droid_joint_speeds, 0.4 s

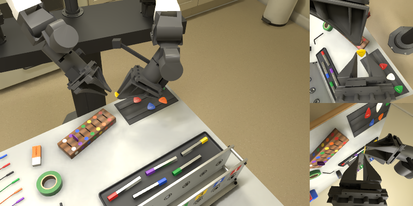R joints 27 24 105 1 79 46, 492 -13 119, 59 50 -63, 1 78 63, 14. L joints 17 46 70 50 57 90, 503 26 105, 4 -58 -81, -92 29 -25, 26. Camera 1039 -135 709, -58 30 -76, 39 92 6

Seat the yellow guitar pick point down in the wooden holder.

[0.03, 0.00, 0.02, -0.04, 0.02, 0.04, 0.82, 0.00, -0.01, 0.11, -0.13, -0.10, 0.26, 0.67]
